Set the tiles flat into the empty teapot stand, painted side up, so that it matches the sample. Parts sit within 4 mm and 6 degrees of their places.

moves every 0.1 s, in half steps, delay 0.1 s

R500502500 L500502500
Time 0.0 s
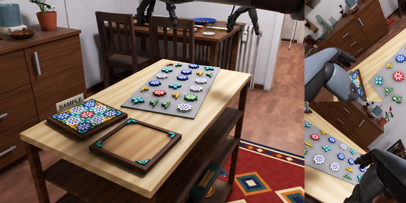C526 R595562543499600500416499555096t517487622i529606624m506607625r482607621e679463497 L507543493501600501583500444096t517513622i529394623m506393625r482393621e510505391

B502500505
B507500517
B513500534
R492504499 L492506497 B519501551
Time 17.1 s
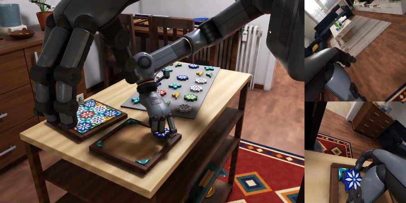C526 R505618435500600500541500409026t517517608i527575609m506545564r486543556e556558512 L482531323500600500565500576096t517513622i529394623m506393625r482393621e576483296

R504516499
R506516501
R504512501
R502506502
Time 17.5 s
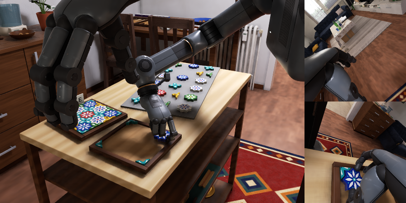C526 R506621435500600500541500409026t517517608i527574609m506545564r486543556e556559512 L482531323500600500565500576096t517513622i529394623m506393625r482393621e576483296

R502504500
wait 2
Rt501504499i500497499
R502498502t501500500i500499500
R502488502t500499500i500501500
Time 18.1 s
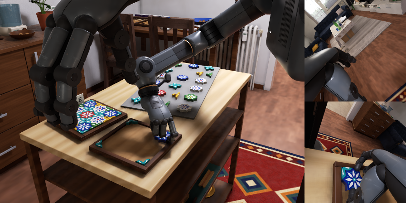C526 R506621435500600500541500409026t517517608i527575609m506545564r486543556e556559512 L482531323500600500565500576096t517513622i529394623m506393625r482393621e576483296

R501478506t500498500i500502500
R502472518500502500500t500497500i500503500
R507470535500504500500t500498500m500499505r500499504
R512478559500506500500m500498507r500498506e536484542
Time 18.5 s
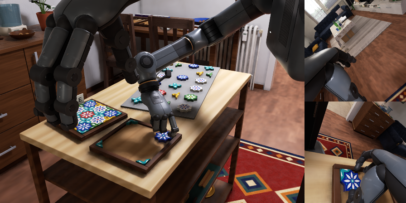C526 R507616438499600500540500408030t517514608i527577609m506545564r486542557e558556516 L482531323500600500565500576096t517513622i529394623m506393625r482393621e576483296

R517488578500510500500t500501500m500499507r500498508
R520496600500512500500m500500506 L500502502
R523500614498512498500m500501504r500500504
R524502618498514498500
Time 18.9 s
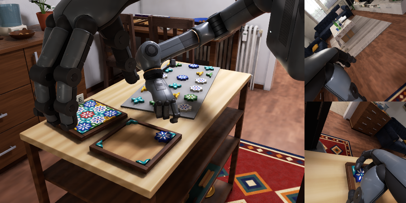C526 R510613453499600500534500406029t517515608i527578609m506543572r487540564e567553524 L482531323500600500565500576096t517513622i529394623m506393625r482393621e576483296

R524502618500514500500
R524502618500512500500m500500501
R524504618500512498500
R524504620500514498500
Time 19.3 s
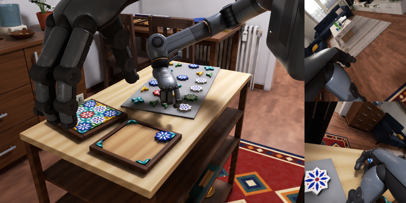C526 R515613479499600499525499403029t517515608i527578609m506544574r487540566e582546534 L482531324500600500565500576096t517513622i529394623m506393625r482393621e575483296

R524502620500514500500
R524502620502514500500
R524502620502514500500
R522502618500514500500
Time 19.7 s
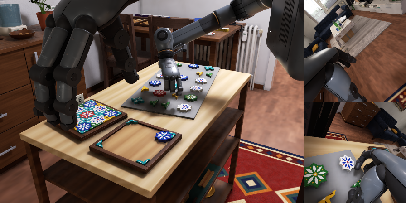C526 R521613508499600499513499401029t517515608i527578609m506544575r487540566e595537540 L482531324500600500565500576096t517513622i529394623m506393625r482393621e576483296

R522502618500514500500e527486504
R522502620500512500500e515488504
R524504618500512500500e506490503
R524502618502514500500e500494502
